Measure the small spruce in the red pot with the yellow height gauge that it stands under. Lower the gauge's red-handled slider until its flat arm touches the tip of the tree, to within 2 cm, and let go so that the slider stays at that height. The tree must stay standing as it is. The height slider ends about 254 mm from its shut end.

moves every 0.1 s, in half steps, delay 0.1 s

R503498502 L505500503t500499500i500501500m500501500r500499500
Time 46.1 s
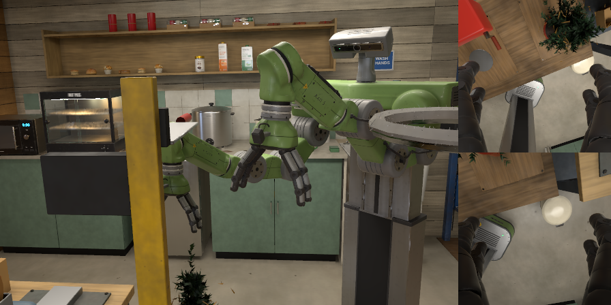C512 R457612532497600493407500536126t518426647i518574647m482574647r482426647e516582579 L519563453491600498415494553126t518574647i518426647m482426647r482574647e580533499

L505488508497498505500t500494500i500506500m500506500r500494500
L505472515494494513500t500488500i500512500m500512500r500488500
L503448528489488521500t500489500i500512500m500512500r500489500
L499428542486482529500t500491500i500511500m500511500r500489500
L493416557486478534500t500494500i500510500m500510500r500490500
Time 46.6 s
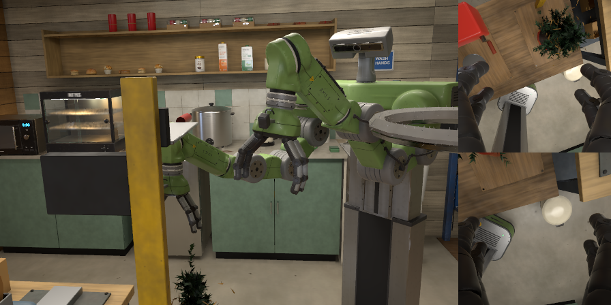C512 R457612532497600493407500536126t518426647i518574647m482574647r482426647e516582579 L519554457478597490413485546104t518561647i518440647m482440647r482560647e583537503

L484414563488478535500t500495500i500504500m500504500r500496500
L476416565491478532500t500495500i500504500m500504500r500496500
L468420565494478532500t500502500i500506500m500506500r500494500
L462424564496478528500t500493501i500520500m500520500r500480500e479490534
L455428564499480528500t500498500i500501500m500501500r500499500e477480537
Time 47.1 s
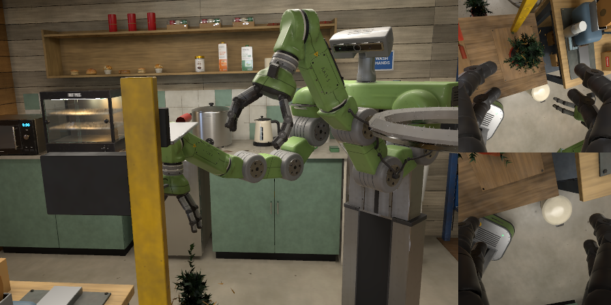C512 R457612532497600493407500536126t518426647i518574647m482574647r482426647e516582579 L512534471456587476412464532091t518556647i518449647m482449647r482551647e582539511

L449428562500482526500t500492500i500505500m500505500r500495500
L443434561502482523500t500501499i500490499m500490499r500509499
L439444551504482519500
L439456540505484515500
L450470527505488510500r500503500
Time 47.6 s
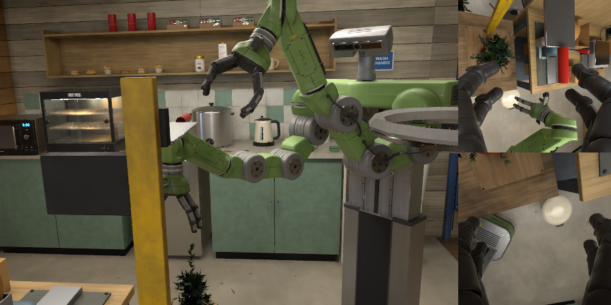C512 R457612533497600493407500536126t518426647i518574647m482574647r482426647e516582579 L496517486445578469416447516088t518552647i518449646m482449646r482551646e573533520

L464482515505494508500i500499500m500499500
L480492506501496506500e494488506
Le501496503
hold
hold
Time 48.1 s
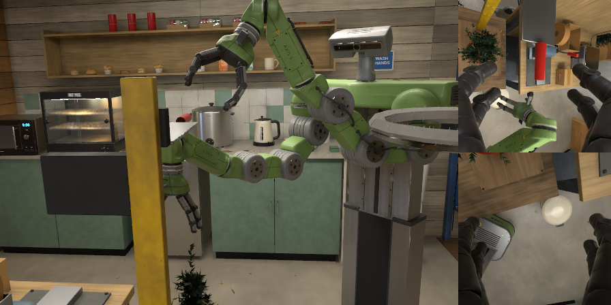C512 R457612532497600493407500536126t518426647i518574647m482574647r482426647e516582579 L489514489444576468418444511090t518553647i518447646m482447646r482553647e569527524

hold
hold
hold
L507500500
L509498501
hold
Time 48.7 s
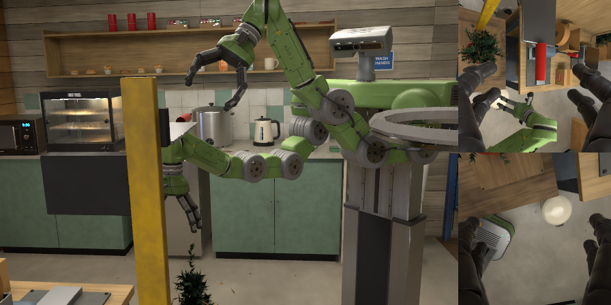C512 R457612532497600493407500536126t518426647i518574647m482574647r482426647e516582579 L489514488443576468418444511090t518553647i518447646m482447646r482553647e569528523

hold
hold
L498504499t500496500i500504500m500504500r500496500
L492508497t500494500i500506500m500506500r500495500
L490512496t500495500r500495500
L488512497i500506500m500506500r500495500
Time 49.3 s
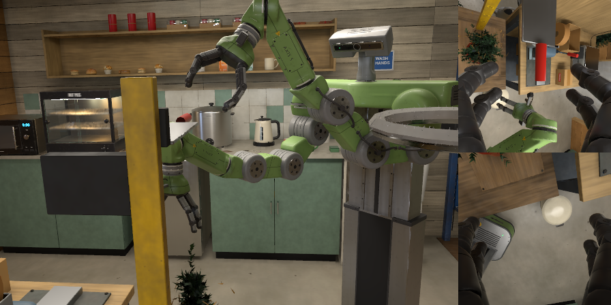C512 R457612533497600493407500536126t518426647i518574647m482574647r482426647e516582579 L488515488444576468418444511081t518548647i518451646m482451646r482549646e568528523

L486514496i500506500m500506500r500495500
L486514496502500501500t500499500i500506500m500506500r500495500
L486514496t500498500i500505500m500505500r500495500
L484514495t500497500i500505500m500505500r500495500
L486514496t500496500i500505500m500505500r500495500
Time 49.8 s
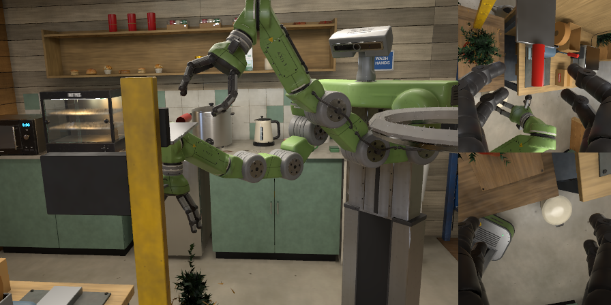C512 R457612533497600493407500536126t518426647i518574647m482574647r482426647e516582579 L483519487444576469418444510071t518546647i518459646m482459646r482542646e566530522

L488514497t500495500i500505500m500505500r500495500
L490516496t500495500i500505500m500505500r500495500
L492516495500500500500t500495500i500505500m500505500r500495500
L494514494t500495500i500505500m500505500r500495500
L495512497t500495500i500505500m500505500r500495500
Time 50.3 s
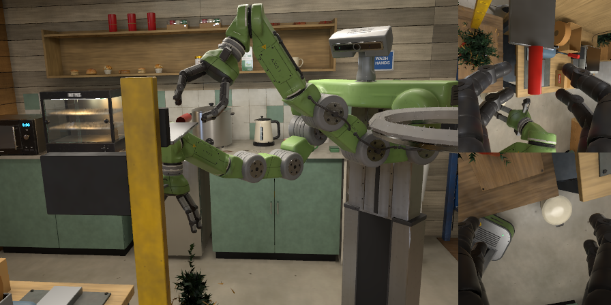C512 R457612533497600493407500536126t518426647i518574647m482574647r482426647e516582579 L479523485444576469418444510057t518539647i518466646m482466646r482535647e564532522

L497512498t500495500i500505500m500505500r500495500
L497510498t500495500i500505500m500505500r500495500
L499508497t500495500i500505500m500505500r500495500
L499506497t500495500i500505500m500505500r500495500
L501506498t500495500i500505500m500505500r500495500
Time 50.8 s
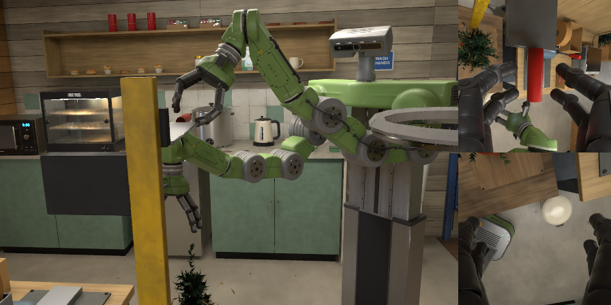C512 R457612533497600493407500536126t518426647i518574647m482574647r482426647e516582579 L477526485444576469418444510042t518531647i518473646m482473646r482528647e563533521

L500504500t500495500i500504500m500504500r500495500
L502504501t500495500i500504500m500504500r500495500
L502502501t500495500i500504500m500504500r500495500
L503502499t500495500i500504500m500504500r500495500
Lt500495500i500504500m500504500r500495500
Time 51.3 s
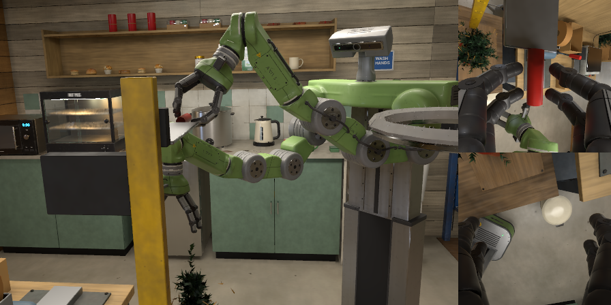C512 R457612532497600493407500536126t518426647i518574647m482574647r482426647e516582579 L476527484444576469418444510029t518524647i518479646m482479646r482521647e563534521

L504502500t500495500i500504500m500504500r500495500
L504502500t500495500i500504500m500504500r500495500
Lt500495500i500504500m500504500r500498500
L504502500t500495500i500504500m500505500r500500499
L504504500t500499500i500505500m500499500
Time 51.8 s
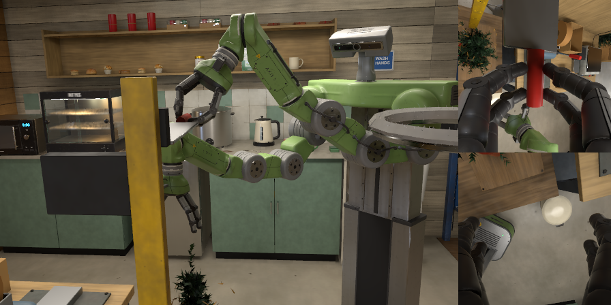C512 R457612533497600493407500536126t518426647i518574647m482574647r482426647e516582579 L475528484443576469418444510016t518516647i518484646m482484647r482517647e563535521

L504506500t500495498i500507497m500508497r500490497
L504514500t500485493i500520490m500521490r500477490
L504526500t500477488i500530483m500532483r500466483
L504544500t500476487i500532481m500533481r500465480
L504558500i500531482
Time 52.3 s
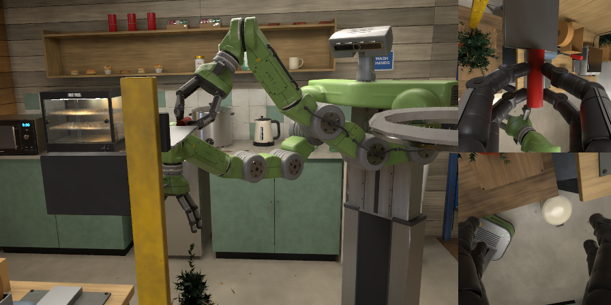C512 R457612533497600493407500536126t518426647i518574647m482574647r482426647e516582579 L475532484443576468418443510010t519513646i518487645m482487646r482515646e562541521

L504576500r500466481
L504586500
L504590500t500478489
L506590502
L506590502
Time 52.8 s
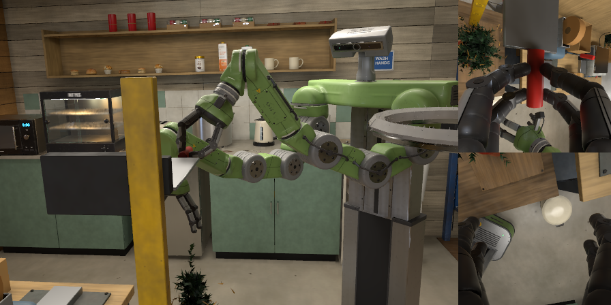C512 R457612533497600493407500536126t518426647i518574647m482574647r482426647e516582579 L475553484443576468418443510009t519513645i518488645m482487646r482515646e562563521

L504590500
L506588502
L506588502
L504584500
Re497498498 L506576502e508562498
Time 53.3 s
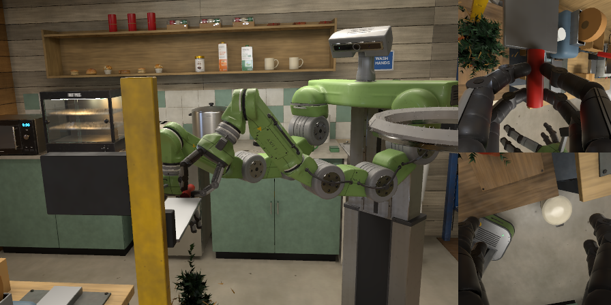C512 R457612532497600493407500536126t518426647i518574647m482574647r482426647e516582579 L475576484443576468418443510009t519513645i518488645m482487646r482515646e565583522

L506564502
L506554502
L506534502
L506528502
L506520502
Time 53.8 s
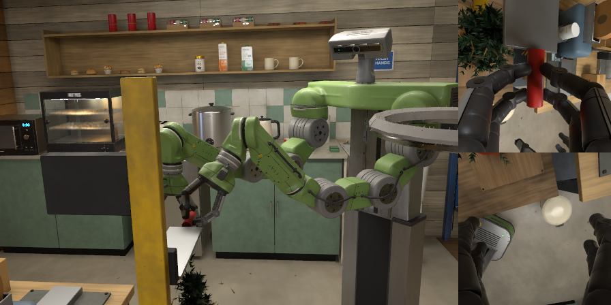C512 R457612532497600493407500536126t518426647i518574647m482574647r482426647e516582579 L475590484443576468418443510009t519513645i518488645m482487646r482515646e567592523

L504514500
L506508502i500529484
L506506502
hold
hold
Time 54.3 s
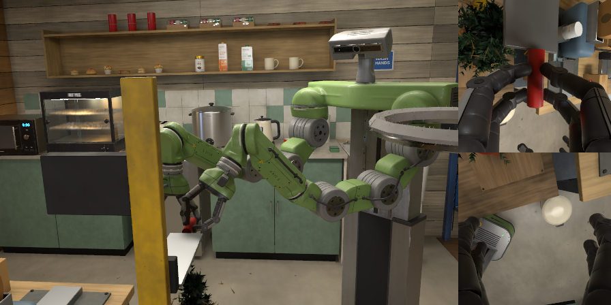C512 R457612533497600493407500536126t518426647i518574647m482574647r482426647e516582579 L475593484443575467418443511008t519513645i518489645m482487646r482515646e568595523

L505506503t500488495i500515493m500517492r500481492
Lt500499500i500501500m500501500r500499500
Lt500501500i500499500m500499500r500501500
L504506505t500501500i500498500m500498500r500501500
R503498502 L503506507t500500499i500498500m500498499r500500499
L503504507t500501499i500497500m500497500r500500499
L505502515t499507499i500490501m500490500r500506499
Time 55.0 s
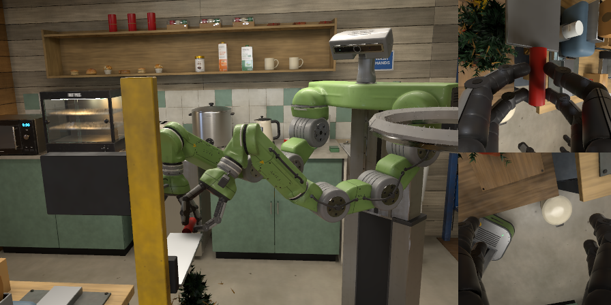C512 R457612533497600493407500536126t518426647i518574647m482574647r482426647e516582579 L476594485443576468418443510016t519518646i518486645m482485646r482520647e568595523

L511494528t499515500i500484501m500485501r500514499
L522478540501500498500t499522499i500480501m500481500r500519499
L535458550500502496500t499520500i500480501m500481500r500518500
L548440552502502494500t500516500i500480500m500481500r500517500
L556428547t500514501i500481500m500481500r500517501
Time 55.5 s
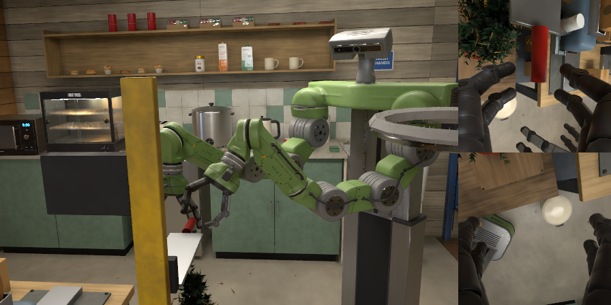C512 R457612533497600493407500536126t518426647i518574647m482574647r482426647e516582579 L481589494444577469417445511064t518543646i518463647m482463646r482539646e569594528

L553430536503500495500t500514501i500482500m500482500r500516500
L546440524t500509500r500511500
L534452517500500496500
L524466510t500501500
L514482504
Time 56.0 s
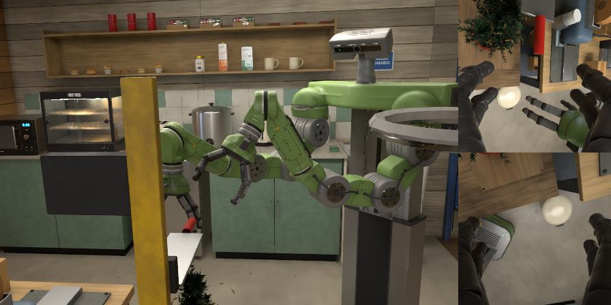C512 R457612533497600493407500536126t518426647i518574647m482574647r482426647e516582579 L492574502447579470416447511099t518558646i518443647m482442647r482557647e571585531

L509492501501500498500
L504498500
hold
hold
hold
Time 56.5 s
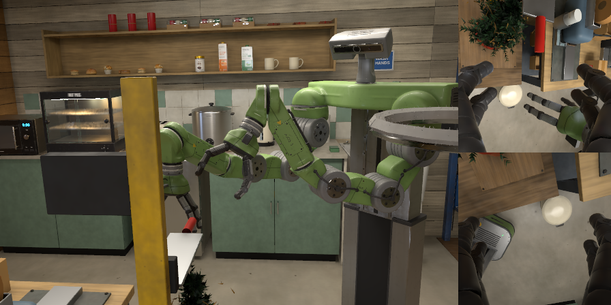C512 R457612533497600493407500536126t518426647i518574647m482574647r482426647e516582579 L492573502447580470415448510100t518558647i518442647m482442647r482558647e571584531

hold
L504496500
hold
hold
hold
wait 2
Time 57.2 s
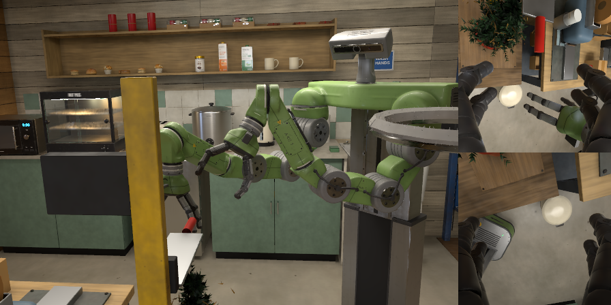C512 R457612533497600493407500536126t518426647i518574647m482574647r482426647e516582579 L492572502447580470415448510100t518558647i518442647m482442647r482558647e571584531

hold
hold
hold
hold
hold
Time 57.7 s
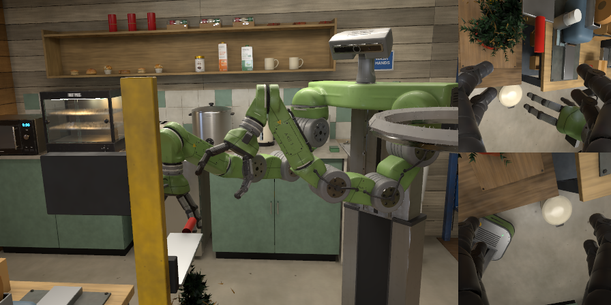C512 R457612533497600493407500536126t518426647i518574647m482574647r482426647e516582579 L492572502447580470415448510100t518558647i518442647m482442647r482558647e571584531

done
